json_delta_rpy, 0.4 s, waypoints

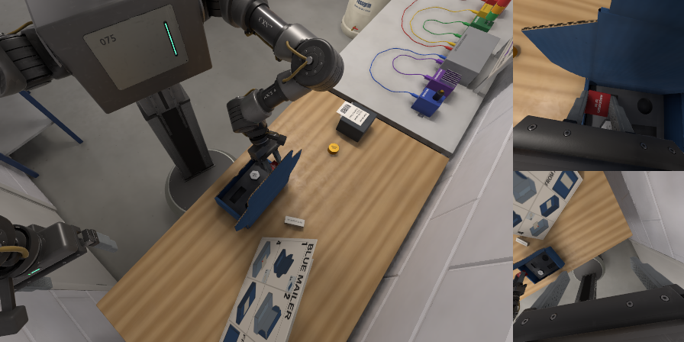R 558 -300 444, 0 0 -100, 0 -100 0, 110. L 454 217 117, 50 13 -85, 25 -97 -1, 37. Base. Camera 776 -47 927, -38 22 -90, 53 85 -2

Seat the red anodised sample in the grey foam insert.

{"right": {"position": {"x": -0.6, "y": 0.2, "z": 0.1}}, "left": {"position": {"x": 18.4, "y": -39.3, "z": -46.5}, "rotation": {"roll": -0.2, "pitch": -1.0, "yaw": 4.0}, "grip": 0.24}}
